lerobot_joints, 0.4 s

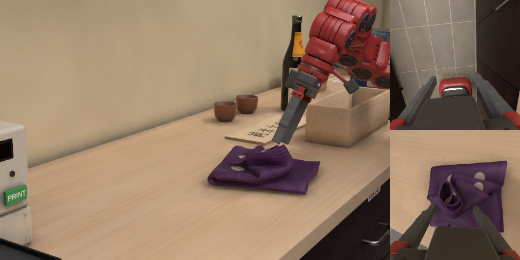R joints 46 9 30 36 75 -38 85, 446 -460 86, 31 -28 -91, -94 -22 -25, 77. L joints 9 34 -21 -3 8 -29 33, 658 -49 94, 0 0 -100, 0 -100 0, 80. Torso joints 698. Camera 1584 57 407, -82 -52 -24, -54 84 1
{"right_j1.pos": 45.6, "right_j2.pos": 9.2, "right_j3.pos": 30.4, "right_j4.pos": 35.8, "right_j5.pos": 74.9, "right_j6.pos": -37.9, "right_j7.pos": 85.3, "right_grip.pos": 97, "left_j1.pos": 9.1, "left_j2.pos": 33.9, "left_j3.pos": -21.3, "left_j4.pos": -2.7, "left_j5.pos": 7.7, "left_j6.pos": -29.3, "left_j7.pos": 32.6, "left_grip.pos": 100, "t1.pos": 698.2}

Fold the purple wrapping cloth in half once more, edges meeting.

{"right_j1.pos": 56.3, "right_j2.pos": 10.4, "right_j3.pos": 30.7, "right_j4.pos": 34.4, "right_j5.pos": 92.8, "right_j6.pos": -36.3, "right_j7.pos": 77.8, "right_grip.pos": 100, "left_j1.pos": 9.5, "left_j2.pos": 33.5, "left_j3.pos": -21.4, "left_j4.pos": -2.2, "left_j5.pos": 7.1, "left_j6.pos": -29.7, "left_j7.pos": 32.7, "left_grip.pos": 100, "t1.pos": 697.2}
